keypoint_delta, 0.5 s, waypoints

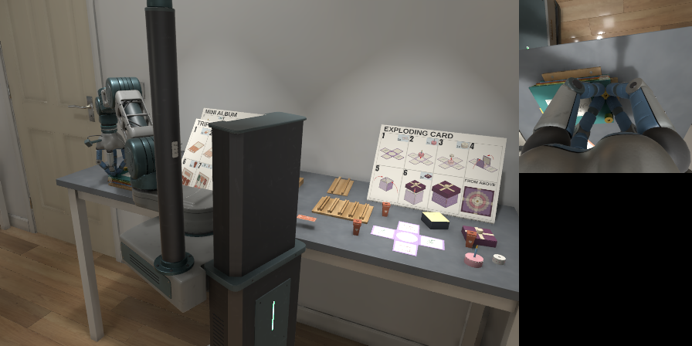R -573 506 1408, 0 100 0, -23 0 97, 11, tips 0 -15 156, 15 0 157, 0 16 157, -16 0 157. Base. Camera 557, 1 33 94, 100 -3 0

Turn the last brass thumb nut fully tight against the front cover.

R499500500491500511510500490t500509495i484500491m500483491r517500491 B500500500
